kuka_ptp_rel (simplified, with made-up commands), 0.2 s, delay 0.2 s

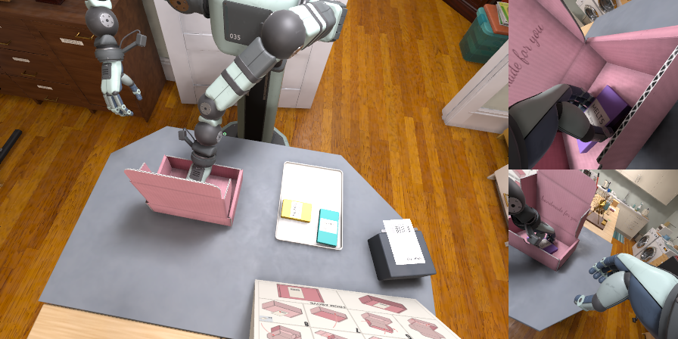R joints 167 61 21 132 40 -1 -21, 438 -233 175, -1 34 -94, 100 1 0, 45, tips 13 11 104, 17 68 105, 3 68 105, -11 69 102. L joints 118 -12 35 86 33 5 6, 570 -20 17, -1 0 -100, -100 8 1, 50, tips 13 -8 105, 18 -71 105, 3 -71 105, -10 -71 102. Torso joints 742. Base. Camera 844 199 765, -46 -9 -88, -28 96 5

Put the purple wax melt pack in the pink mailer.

R: PTP_REL {A1 0.08, A2 0.03, A3 -0.02, A4 0.06, A5 0.04, A6 0.01, A7 0.03}
R: GRIP(44.5)
L: PTP_REL {A1 0.06, A2 0.00, A3 0.00, A4 0.09, A5 0.00, A6 0.04, A7 0.05}
L: GRIP(53.1)
L: SET_thumb({thumb_x 0.1, thumb_y 1.0, thumb_z 0.1})
